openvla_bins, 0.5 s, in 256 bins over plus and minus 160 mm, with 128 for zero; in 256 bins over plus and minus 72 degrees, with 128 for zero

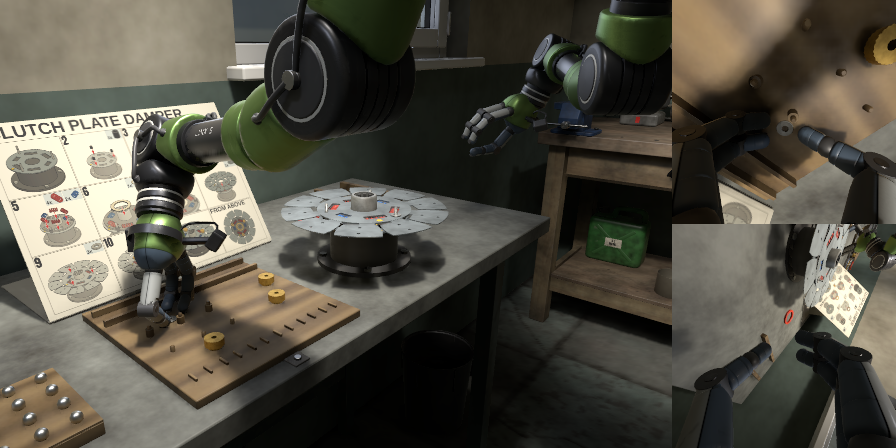R 295 -173 1092, -83 56 0, -40 -60 -69, 26, tips 0 -23 146, 12 21 147, -12 21 147. L -228 131 704, 1 95 32, -4 32 -95, 27, tips 0 22 129, 12 -21 131, -12 -21 130. Base. Camera 347, -1 -95 -32

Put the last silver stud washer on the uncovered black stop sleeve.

128 128 128 128 128 128 52 128 128 128 128 128 128 128 128 128 128 128 129 128 128 128 36 128 124 128 128 132 127 128 132 128 128 128 128
